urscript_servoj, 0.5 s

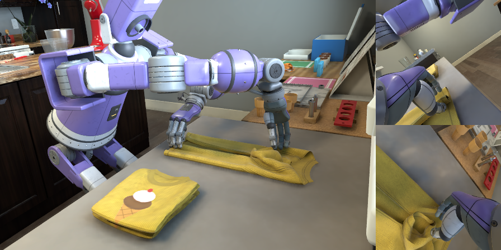R joints 133 -1 -101 53 95 -73 -43, 640 38 46, 24 -51 -83, 3 85 -52, 28, tips 15 25 124, 21 68 125, 4 68 125, -12 69 121. L joints 100 49 -81 136 76 -36 -7, 343 -45 30, 0 -37 -93, -2 93 -37, 28, tips 15 -25 124, 21 -68 125, 4 -68 125, -12 -69 122. Torso joints 251. Base. Camera 844 -795 442, -48 80 -36, 86 50 -5
servoj([2.3165, -0.0097, -1.7612, 0.9252, 1.6631, -1.2691, -0.7458]) # right
rq_move(180) # right
set_thumb([0.015, 0.025, 0.124]) # right
set_index([0.021, 0.068, 0.125]) # right
set_middle([0.004, 0.068, 0.125]) # right
set_ring([-0.012, 0.069, 0.121]) # right
servoj([1.7514, 0.8478, -1.4159, 2.3678, 1.3231, -0.6302, -0.1208]) # left
rq_move(181) # left
set_thumb([0.015, -0.025, 0.124]) # left
set_index([0.021, -0.068, 0.125]) # left
set_middle([0.004, -0.068, 0.125]) # left
set_ring([-0.012, -0.069, 0.122]) # left
set_torso([0.251])
set_base([0.000, 0.000, 0.0000])

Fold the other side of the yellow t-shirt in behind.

servoj([2.2912, 0.0842, -1.6767, 0.9511, 1.7355, -1.2398, -0.8195]) # right
rq_move(172) # right
set_thumb([0.015, 0.024, 0.124]) # right
set_index([0.021, 0.069, 0.125]) # right
set_middle([0.004, 0.069, 0.125]) # right
set_ring([-0.012, 0.070, 0.121]) # right
servoj([1.9530, 0.6304, -1.4554, 2.3261, 1.3006, -1.0034, 0.1402]) # left
rq_move(180) # left
set_thumb([0.015, -0.025, 0.125]) # left
set_index([0.021, -0.069, 0.125]) # left
set_torso([0.253])
